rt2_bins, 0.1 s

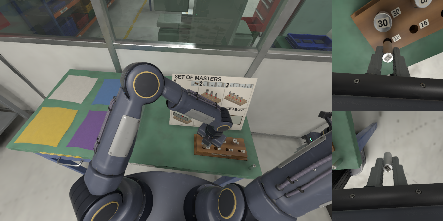R 302 -557 1001, 0 0 -100, 0 -100 0, 15. L 327 -165 937, 1 0 -100, -59 -81 0, 17. Base. Head 5 54. Camera 45 4 1579, 58 5 -81, 9 -100 0

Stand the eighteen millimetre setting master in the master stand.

0 128 128 128 128 128 128 238 128 128 127 128 128 128 237 128 128 128 128 128
